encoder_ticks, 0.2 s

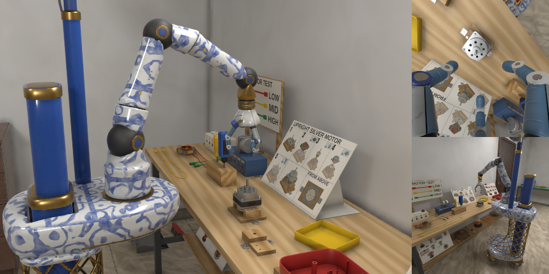R joints -31 18 -32 107 14 55 -106, 487 37 240, 4 3 -100, -14 99 3, 86, tips 0 -51 147, 44 25 147, -44 26 147. Torso joints 544. Base. Camera -176 -1250 656, 36 90 -25, 93 -37 0
1693,2255,1679,3270,2208,2679,844,86,0,-51,147,44,25,147,-44,26,147,544,0,0,2048

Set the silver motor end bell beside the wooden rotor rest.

1729,2314,1692,3281,2220,2649,805,86,0,-51,147,44,25,147,-45,26,147,544,0,0,2048
